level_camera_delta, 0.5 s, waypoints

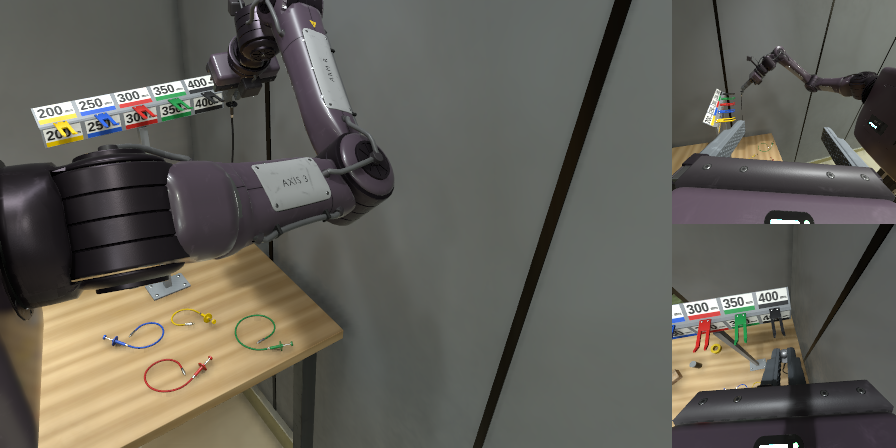R -174 389 979, -33 72 61, 86 -4 51, 9. L -621 263 603, 95 18 27, 28 -3 -96, 110. Base. Camera 875, 3 57 82, 100 -5 0

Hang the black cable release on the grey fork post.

R495493506499506505491 L500500500 B500500500
